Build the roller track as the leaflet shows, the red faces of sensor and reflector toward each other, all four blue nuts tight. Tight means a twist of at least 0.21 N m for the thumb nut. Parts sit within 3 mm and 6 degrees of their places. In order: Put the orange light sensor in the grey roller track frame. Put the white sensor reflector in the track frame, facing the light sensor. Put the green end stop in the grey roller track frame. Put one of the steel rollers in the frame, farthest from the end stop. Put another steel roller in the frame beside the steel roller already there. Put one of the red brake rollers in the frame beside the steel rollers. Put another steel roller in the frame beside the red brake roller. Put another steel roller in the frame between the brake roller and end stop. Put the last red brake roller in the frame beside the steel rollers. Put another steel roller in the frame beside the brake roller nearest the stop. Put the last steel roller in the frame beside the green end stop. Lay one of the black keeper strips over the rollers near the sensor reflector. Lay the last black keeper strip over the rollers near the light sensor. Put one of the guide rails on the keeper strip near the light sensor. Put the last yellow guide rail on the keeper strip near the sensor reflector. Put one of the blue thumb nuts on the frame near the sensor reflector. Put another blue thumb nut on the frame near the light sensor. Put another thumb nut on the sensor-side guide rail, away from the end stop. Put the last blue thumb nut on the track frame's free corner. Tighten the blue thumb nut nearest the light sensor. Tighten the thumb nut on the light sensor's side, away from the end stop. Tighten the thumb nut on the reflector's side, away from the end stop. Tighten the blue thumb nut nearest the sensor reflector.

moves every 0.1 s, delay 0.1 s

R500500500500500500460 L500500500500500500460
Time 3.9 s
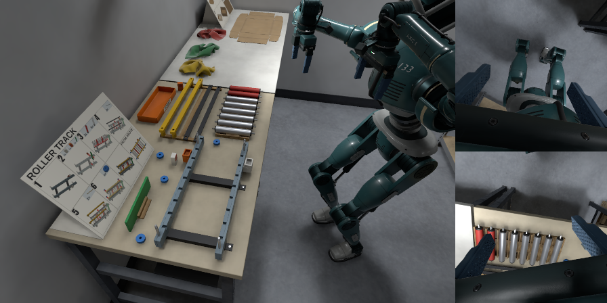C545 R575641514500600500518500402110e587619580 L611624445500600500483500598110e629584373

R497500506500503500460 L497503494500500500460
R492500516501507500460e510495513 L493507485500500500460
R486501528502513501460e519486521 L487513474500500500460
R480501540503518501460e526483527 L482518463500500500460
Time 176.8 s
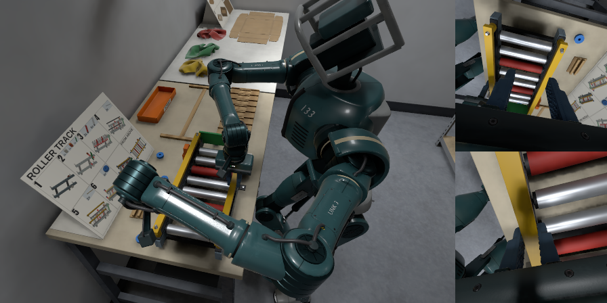C545 R508689400501600500402501522019e495628474 L465648348508594534403500522045e529612299

R500503500
R500502501
hold
hold
R500502501500500500514
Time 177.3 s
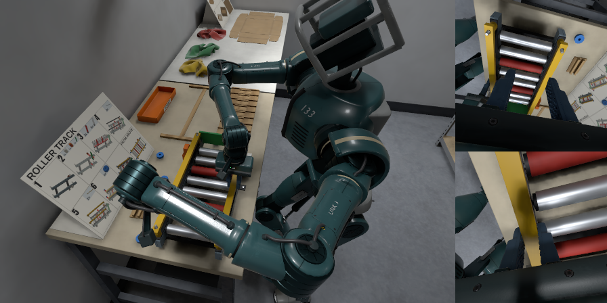C545 R508689400501600499402501522019e495628474 L465648348508594534403500522045e529612299

R500502501500500500513
hold
hold
R500494500
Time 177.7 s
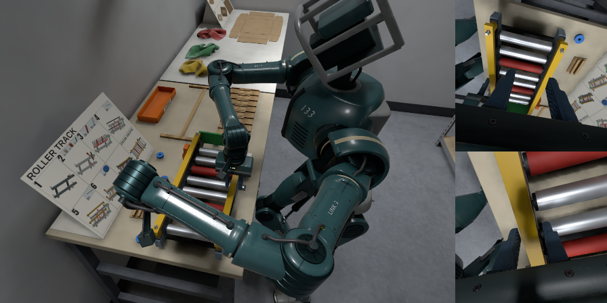C545 R508690400501600499402501522032e495628474 L465648348508594534403500522045e529612299

R500483500
R498477510499499500500
R494477528497497500500
R489481544494496499513
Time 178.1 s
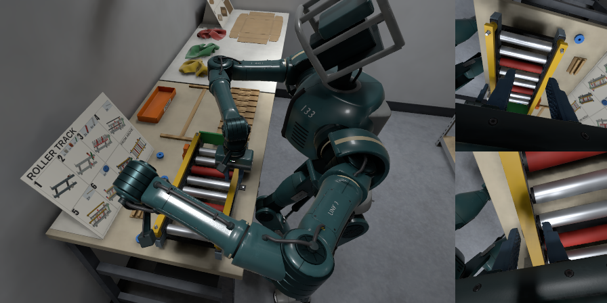C545 R507683403501600498402501521032e495625476 L465648348508594534403500522045e529612299

R487487553493495499500
R487492556493495500500
R487495558493494500500
R487496557493494500500
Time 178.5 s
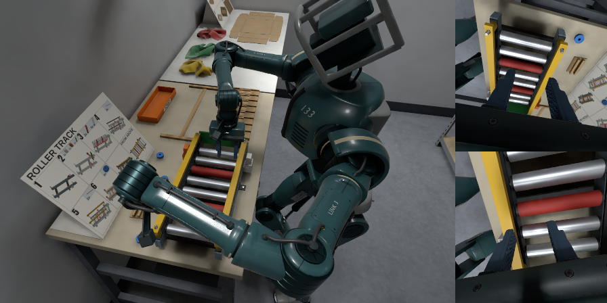C545 R502678426500599488401502513045e500625504 L465648348508594534403500522045e529612299

R487496559493495500500
R487495558493495500500
R487496558493494500500
R487501557493495501500e550502540
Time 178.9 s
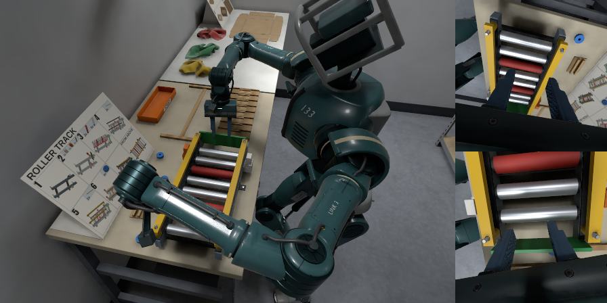C545 R496675454501597475400502503045e524628537 L465648348508594534403500522045e529612299

R487511556493495501500
R489524549494495501500
R492538537496497501500
R495542523498498501500
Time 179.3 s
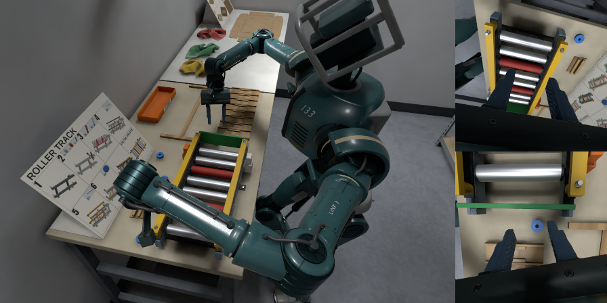C545 R491682473502594467400501498045e539630546 L465648348508594534403500522045e529612299

R498537512
R499527504
R500519501
R500512500
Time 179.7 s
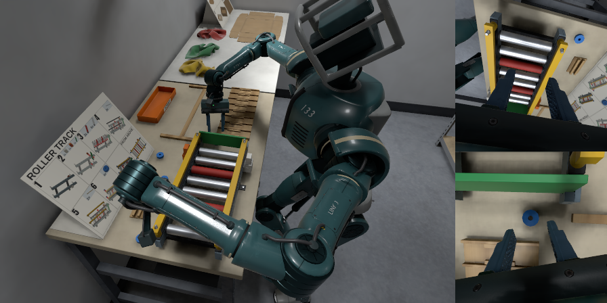C545 R491698478502594466400500496045e543635548 L465648348508594534403500522045e529612299

R500507500
R500504500
hold
hold
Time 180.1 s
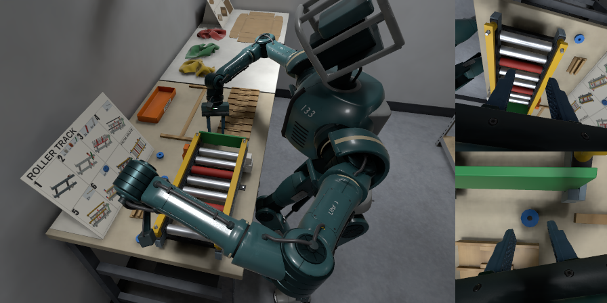C545 R491700478501594466400500496045e543636548 L465648348508594534403500522045e529612299

hold
R500504495
R500509491499499500500
R501514491
R501516494
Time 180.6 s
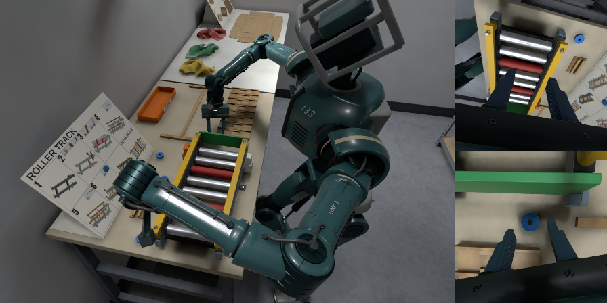C545 R491702475502594465400500496045e541637547 L465648348508594534403500522045e529612299

R500514495
R500510496
R500506498
R500504499500500500472
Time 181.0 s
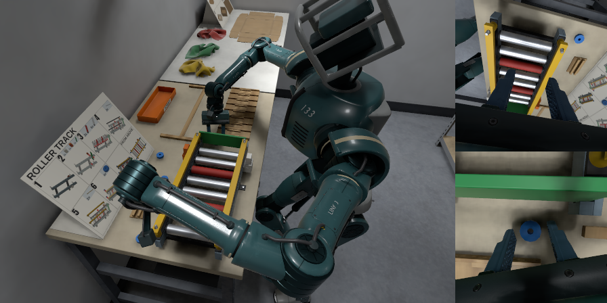C545 R491708473502594465400500496045e540639546 L465648348508594534403500522045e529612299

R500502499
hold
hold
hold
